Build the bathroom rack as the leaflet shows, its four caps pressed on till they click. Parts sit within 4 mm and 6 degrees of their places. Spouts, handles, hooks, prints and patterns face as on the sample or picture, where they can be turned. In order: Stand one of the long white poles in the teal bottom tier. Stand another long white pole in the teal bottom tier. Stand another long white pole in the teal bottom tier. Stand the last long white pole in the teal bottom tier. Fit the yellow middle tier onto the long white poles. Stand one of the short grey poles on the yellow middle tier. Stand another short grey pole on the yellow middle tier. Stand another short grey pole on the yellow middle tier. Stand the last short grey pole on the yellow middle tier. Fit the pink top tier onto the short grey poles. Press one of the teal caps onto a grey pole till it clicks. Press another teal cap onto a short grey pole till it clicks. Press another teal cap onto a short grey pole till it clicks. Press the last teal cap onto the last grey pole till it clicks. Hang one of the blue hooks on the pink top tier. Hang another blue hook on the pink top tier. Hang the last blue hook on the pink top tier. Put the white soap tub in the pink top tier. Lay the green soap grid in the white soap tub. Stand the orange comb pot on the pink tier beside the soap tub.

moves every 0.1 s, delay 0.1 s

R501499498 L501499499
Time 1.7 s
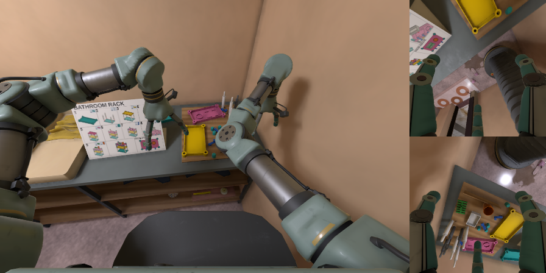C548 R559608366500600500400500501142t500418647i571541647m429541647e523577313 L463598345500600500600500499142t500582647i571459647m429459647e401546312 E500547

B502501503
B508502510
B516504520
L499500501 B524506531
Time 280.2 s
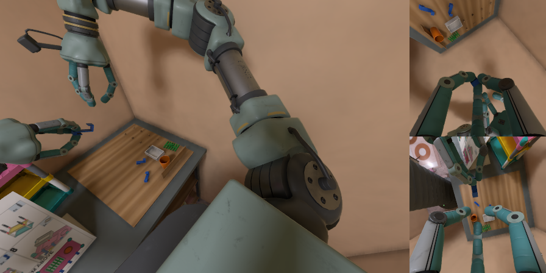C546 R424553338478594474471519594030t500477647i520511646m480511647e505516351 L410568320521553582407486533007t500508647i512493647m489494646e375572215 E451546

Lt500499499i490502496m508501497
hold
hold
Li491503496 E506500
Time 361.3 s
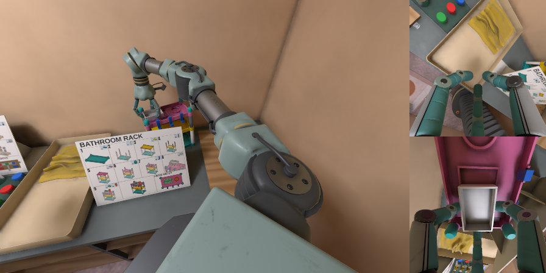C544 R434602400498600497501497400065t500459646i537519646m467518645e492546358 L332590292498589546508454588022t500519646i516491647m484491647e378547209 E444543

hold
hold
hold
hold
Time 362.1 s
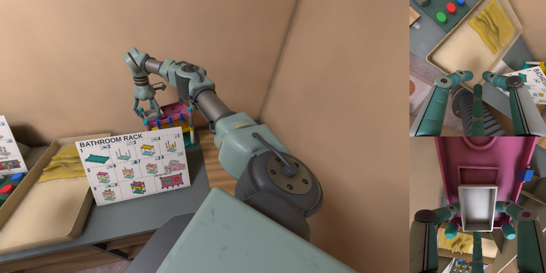C544 R434602400498600497501497400065t500459646i537519646m467518645e492546358 L332590292498589546508454588022t500519646i516491647m484491647e378547209 E444543

R502497497505500503500
R501493497506500504500
R501492497505500505500
R500492496504500504500
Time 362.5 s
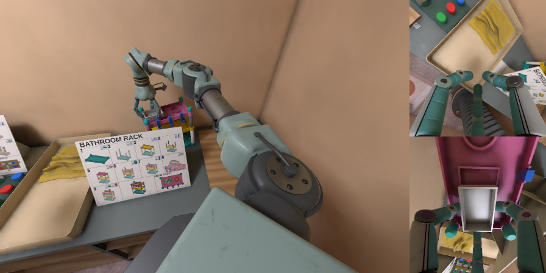C544 R434602399495600502501502400065t500459646i537520646m466519647e498546360 L332590291498589546508454588022t500519646i516491647m484491647e378547209 E444543

R500494496
hold
hold
hold
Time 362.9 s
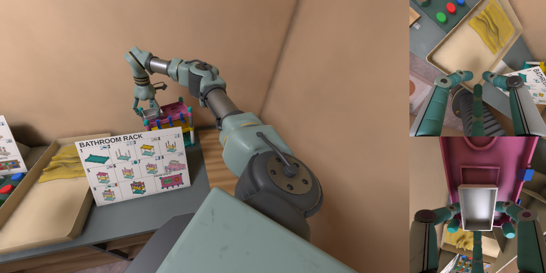C544 R434600399492600505501505400065t500459646i537520646m466519647e501546361 L332590291498589546508454588022t500519646i516491647m484491647e378547209 E444543

R500498498
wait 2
R501496497499500503500i490491497m503497499
R502496497497500505500
R502498497497500505500
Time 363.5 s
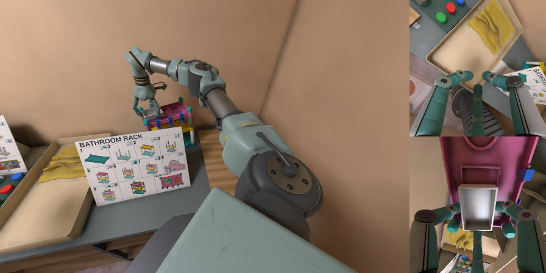C544 R434600399491600505501505400065t500459646i537520646m466519647e501546361 L332590291498589546508454588022t500519646i516491647m484491647e378547209 E444543

R502502497
R503502497
R504501496
R504500497
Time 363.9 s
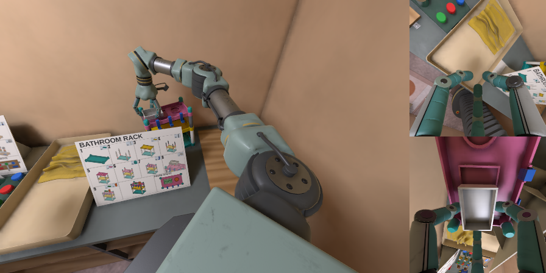C544 R434600399487599502501502400065t500459646i537520646m466518647e504547362 L332590291498589546508454588022t500519646i516491647m484491647e378547208 E444543

R502501498500500498500
R500503499497500493500
R497505499495500489500
R497505499496500491500
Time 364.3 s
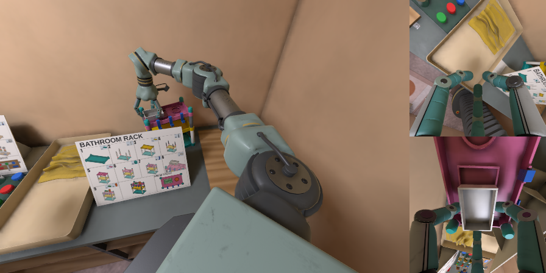C544 R435601399490599501501501400065t500459646i536520646m465518647e502547362 L332590291498589546508454588022t500519646i516491647m484491647e378547209 E444543

R497505499
R500504498
hold
hold
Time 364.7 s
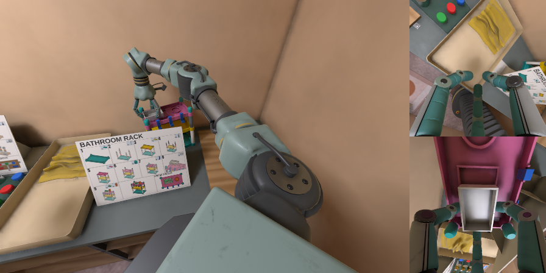C544 R434602399497600498501498400065t500459646i537520646m466518646e493546359 L332590291498589546508454588022t500519646i516491647m484491647e378547209 E444543

hold
hold
R501501498500500501500
R501499498502500503500
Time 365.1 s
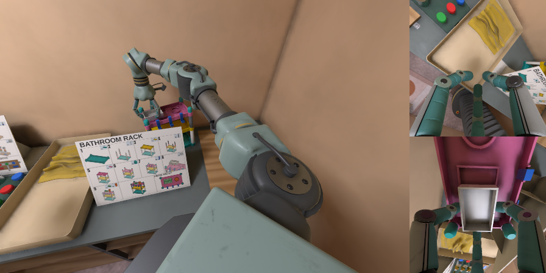C544 R434602399497600498501498400065t500459646i536520646m466518646e493546359 L332590291498589546508454588022t500519646i516491647m484491647e378547209 E444543

R502496498503500506500
R502493497504499508500
R502492497504499508500
R502491497504500506500
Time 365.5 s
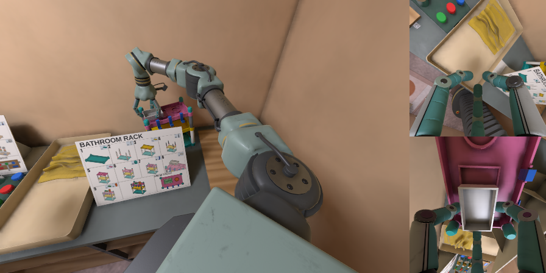C544 R434601399491600501501501400065t500459646i536520646m466518647e499547360 L332590291498589546508454588022t500519646i516491647m484491647e378547209 E444543

R501493497502500504500i491490498m504499499
R500495497501500502500
hold
hold
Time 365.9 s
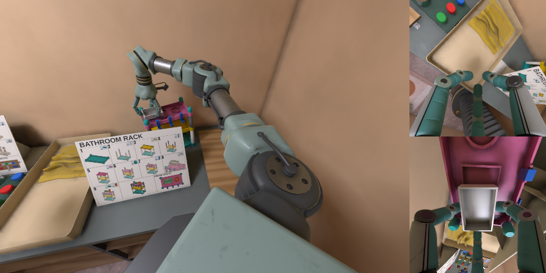C544 R434600399487599504501504400065t500459646i537520646m466519646e504547362 L332590291498589546508454588022t500519646i516491647m484491647e378547209 E444543

hold
hold
hold
R506498500500501500500
R510498503500502499500
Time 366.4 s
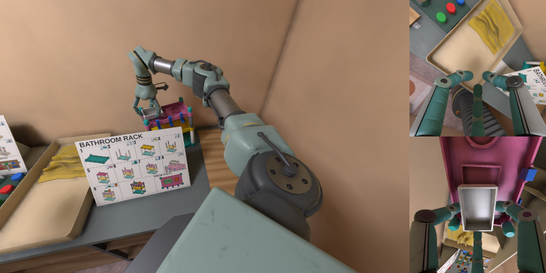C544 R434600399487599504501504400065t500459646i538519646m467519646e504547362 L332590291498589546508454588022t500519646i516491647m484491647e378547209 E444543

R514498506500503499500
R514498506500503498500
R511499504
R506499502
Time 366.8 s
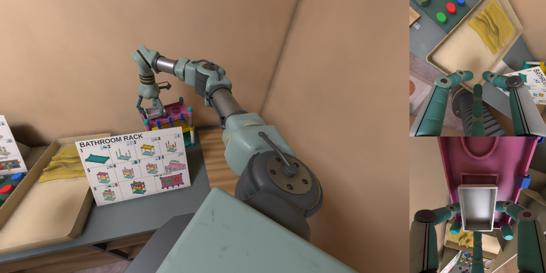C544 R438600401488599504498504400065t500459646i538519646m467519646e506547363 L332590291498589546508454588022t500519646i516491647m484491647e378547209 E444543

hold
R501499498
R500499497501500500500
hold
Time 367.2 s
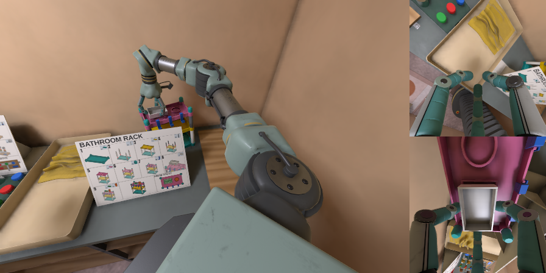C544 R439600402489599504498504400065t500459646i538519646m467519646e507547363 L332590291498589546508454588022t500519646i516491647m484491647e378547209 E444543

R501498498
Rm502497499
hold
hold
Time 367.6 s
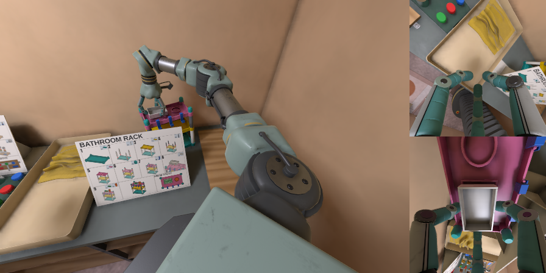C544 R439600402489599505497504400065t500459646i537519646m466519646e507547363 L332590291498589546508454588022t500519646i516491647m484491647e378547209 E444543

R501501498
R502503499500501500500
R504504498
R505501497
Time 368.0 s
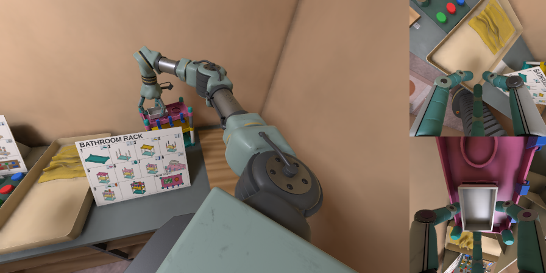C544 R439601402489599505497504400065t500459646i537520646m466518646e507547363 L332590291498589546508454588022t500519646i516491647m484491647e378547209 E444543

R504500497500500499500
R502500498499500498500
R499502499497500493500
R497504499495500490500
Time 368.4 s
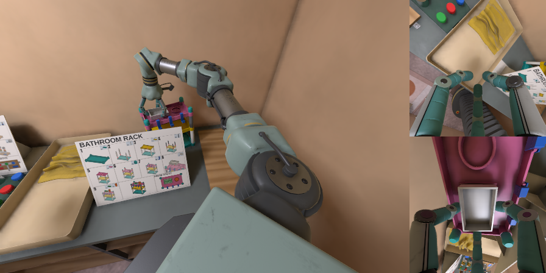C544 R440602402490599504497504400065t500459646i537520646m466519646e508548363 L332590291498589546508454588022t500519646i516491647m484491647e378547209 E444543

R496504499496500491500
R498504498
L502499498
R502500498
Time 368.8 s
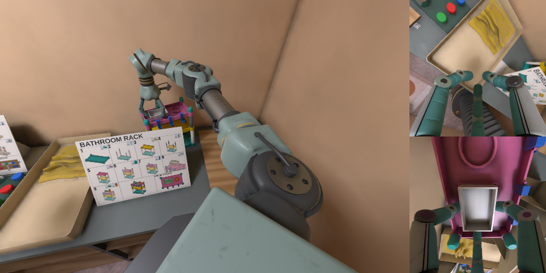C544 R439604402500600499497499400065t500459646i537520646m466518646e497547360 L332590291498589546508454588022t500519646i516491647m484491647e378547209 E444543

R502499498
hold
hold
hold
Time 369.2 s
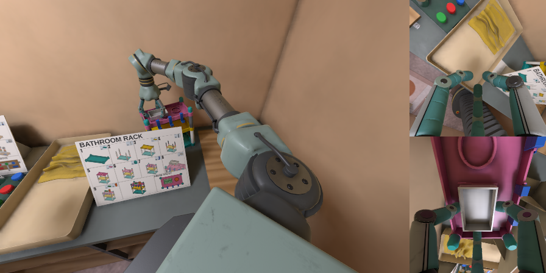C544 R439604402500600500497500400065t500459646i537520646m466518646e496547360 L332590291498589546508454588022t500519646i516491647m484491647e378547209 E444543

hold
Rt500505499i495495499m502499500
Rt500501500i499500500m500500501
Rt500498500i501501500m499501500
Rt500497500i502501500m497501500
Rt500496500i503501500m496502500
Ri503501500m496502500
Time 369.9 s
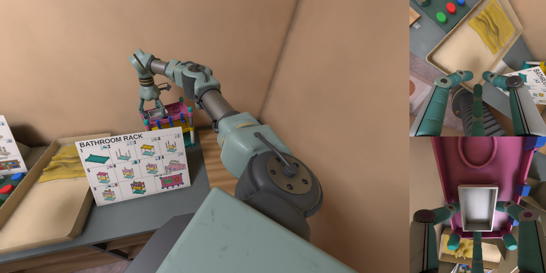C544 R439604402500600500497500400069t500457646i538521646m465519646e497547360 L332590291498589546508454588022t500519646i516491647m484491647e378547209 E444543

Rm496502500
Rt500499500i501501500m497502500
Rt500499500i500501500m498502500
Rm499502500
hold
R501497497i500501500
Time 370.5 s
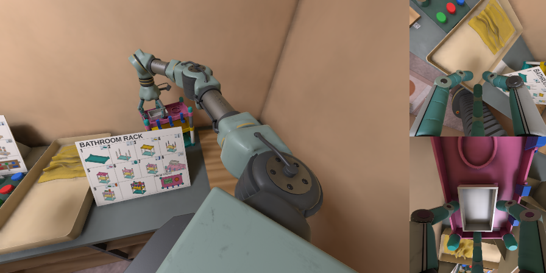C544 R439604402500600500497500400077t500454646i541523646m460523646e497547360 L332590291498589546508454588022t500519646i516491647m484491647e378547209 E444543

R501494497
R501487497
R502477497500499500500
R504466497500498500500
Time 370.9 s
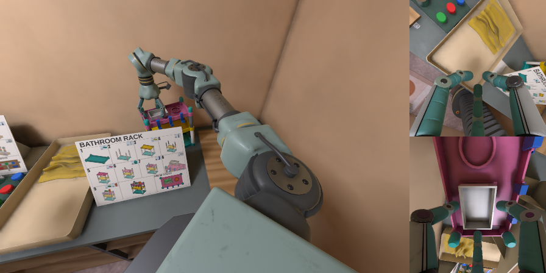C544 R439602402500600500497499400077t500454646i540523646m460523646e497546360 L332590291498589546508454588022t500519646i516491647m484491647e378547208 E444543

R513459495500496500500
R527458492500494500500
R544465489500492500500
R558476486500491500500
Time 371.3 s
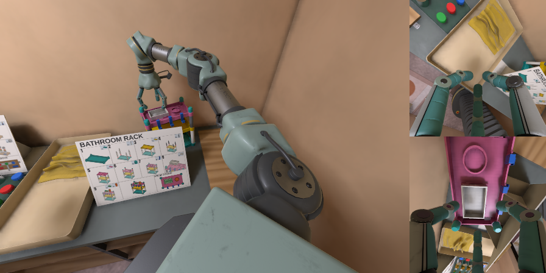C544 R445588401500600500502500400077t500453646i540523646m460523646e501539360 L333590291498589546508454588022t500519646i516491647m484491647e378547209 E444543

R567489485500491500500
R570499484499491500500
R570507484499491500500
R568511484499491499500
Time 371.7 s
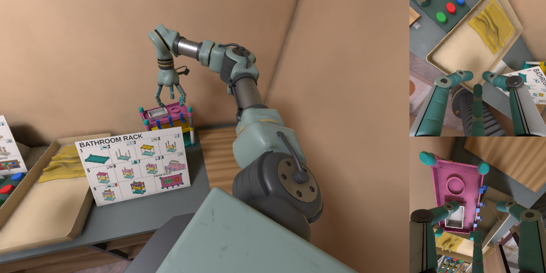C544 R467585396499600500513500401077t500453646i540523646m460523646e527537364 L332590291498589546508454588022t500519646i516491647m484491647e377547209 E444543

R567514483500492499500
R566516484500491499500
R567518484500491500500
R567519484500491500500
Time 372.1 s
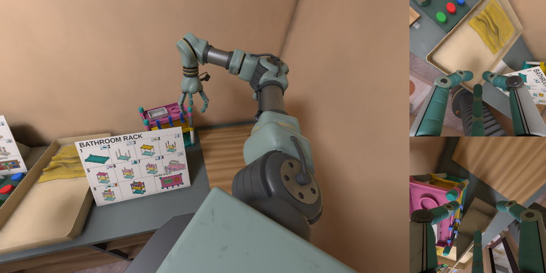C544 R491591391500600500524500403077t500453646i540523646m460523646e552543362 L332590291498589546508454588022t500519646i516491647m484491647e378547209 E444543

R567518484500491500500
R566519484500491499500
R566518485500491499500
R566519484500491499500
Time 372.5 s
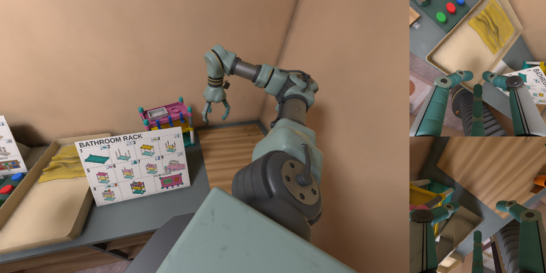C544 R514598385500600500535500406077t500453646i540523646m460523646e573552353 L332590291498589546508454588022t500519646i516491647m484491647e377547209 E444543

R566519484499491500500
R566519484500491500500
R566519485500491500500
R566519485500492499500e537514457
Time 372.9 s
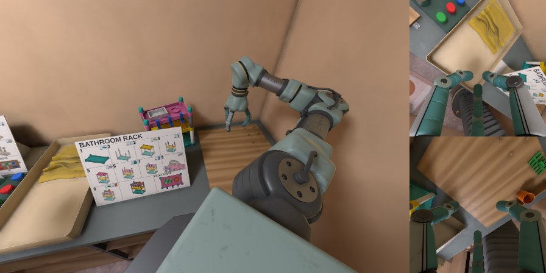C544 R538605380499600500545500411077t500453646i540523646m460523646e591560339 L332590291498589546508454588022t500519646i516491647m484491647e377547209 E444543

R566519485500492499500e533511457
R566520485500491500500e529510457
R565522485500491500500e527506456
R564524485500491500500e523507457
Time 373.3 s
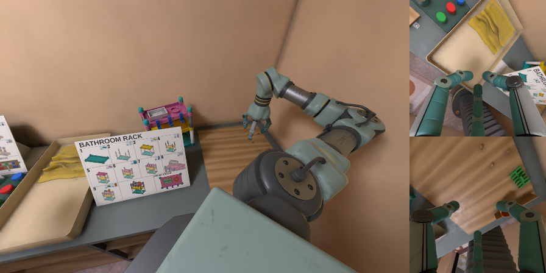C544 R561613375500600499555500416077t500453646i540523646m460523646e604564323 L332590291498589546508454588022t500519646i516491647m484491647e377547210 E444543

R563527485500491499500e519506460
R562530485501491499500e515508463
R559534486501491500500e512511465
R556539487501491500500e508514471
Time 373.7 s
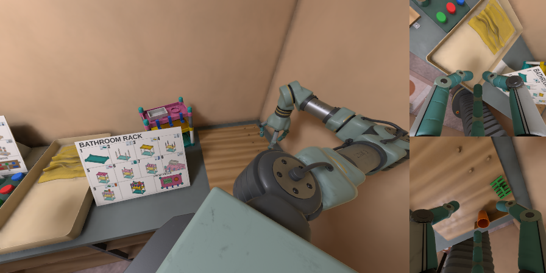C544 R583623370500600499564500423077t500453646i540523646m460523646e611567308 L332590292498589546508454588022t500519646i516491647m484491647e377548210 E444543

R549544489500491500500e504518477
R539546490500492499500e500521485
R527545493500493499500
R516541495501495499500
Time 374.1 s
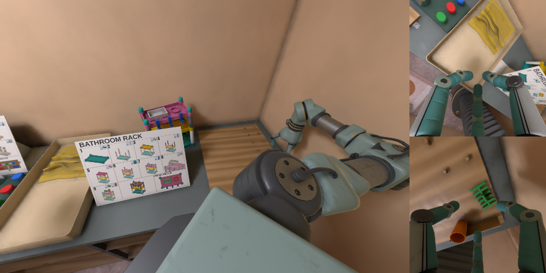C544 R600639367500600499571500430077t500453646i540523646m460523646e613573298 L332590292498589546508454588022t500519646i516491647m484491647e377548210 E444543

R508533497501496500500
R503524498
R501514499500499500500
R500508499e499499505
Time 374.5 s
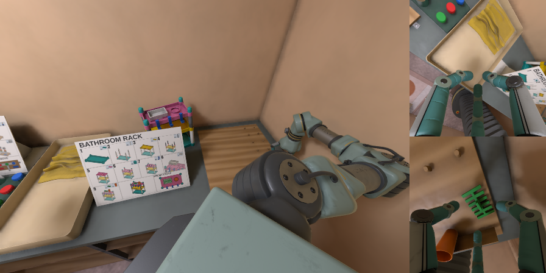C544 R603651366500600500575500433077t500453646i540523646m460523646e612579297 L332590292498589546508454588022t500519646i516491647m484491647e377548210 E444543

R500503499e500496504
Re501494502
hold
hold
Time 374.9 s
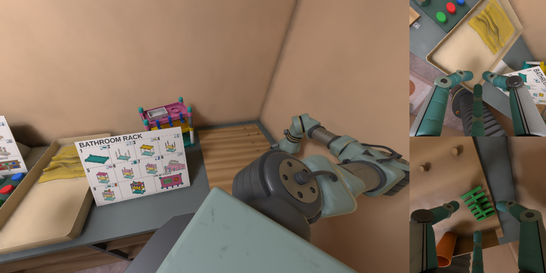C544 R603653366500600500574500433077t500453646i540523646m460523646e612578298 L332590292498589546508454588022t500519646i516491647m484491647e377548210 E444543

hold
hold
hold
R500499500
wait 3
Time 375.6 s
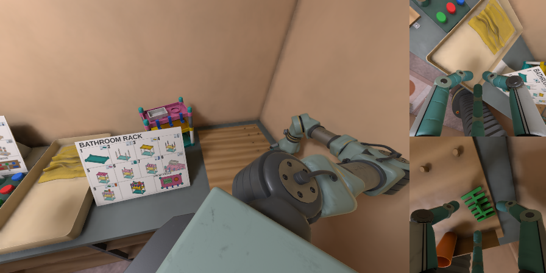C544 R603653366500600500575500433077t500453646i540523646m460523646e612578298 L332590292498589546508454588022t500519646i516491647m484491647e377548210 E444543

R500501499t500504500i496498500m504498500
R500504499t500512500i490494500m510494500
R500507499i490494500m510494500
R501507499t500512500i490494500m510494500
R500507499t500501500i499499500m501500500
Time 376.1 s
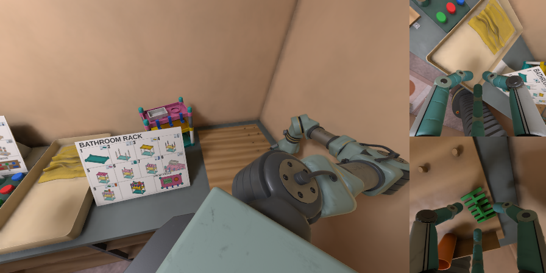C544 R603655366500600500574500433060t500463646i533519646m467519646e611579299 L332590292498589546508454588022t500519646i516491647m484491647e377548210 E444543

R500507499t500504499i495497499m505497499
R500507499t500503500i498499500m503499500
R501506499i496498500m504498500
R501504499t500503501i497498501m503498501
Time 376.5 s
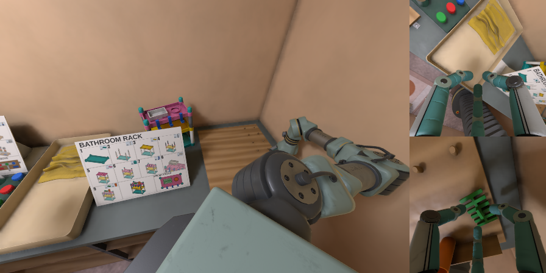C544 R603658367500600500575500433048t500468646i528516646m472516646e611580299 L332590292498589546508454588022t500519646i516491647m484491647e377548210 E444543

R500501499t500501500i499500500m501499500
Rt500504499i495497499m506497499
Rt500502499i498499499m502499499
Rt500504499i494497498m506497498
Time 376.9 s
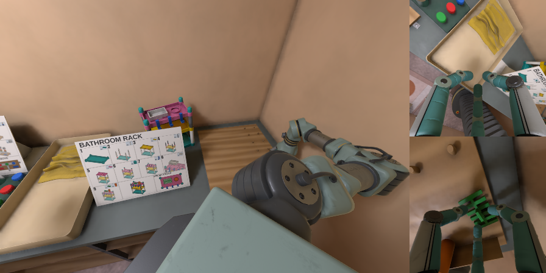C544 R603659367500600500574500433042t500471646i526515646m475514646e610581299 L332590292498589546508454588022t500519646i516491647m484491647e377548210 E444543

Rt500500501i499500500m501499500
Rt500501501i500500501m501499501
Rt500503501i499499502m501499502
Rt500504500m502498501
Rt500505500i496498500m504498500
